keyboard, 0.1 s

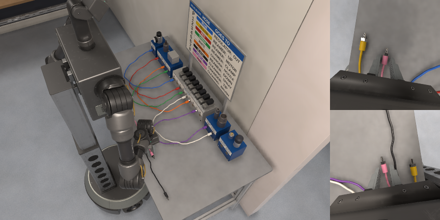R -80 1416 702, 12 96 -26, -90 0 -44, 26. L -403 1417 1313, -15 94 29, 89 0 45, 26. Base. Camera 1437, 0 82 58, 100 0 0

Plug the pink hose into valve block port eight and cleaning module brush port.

R> f2 L> f2
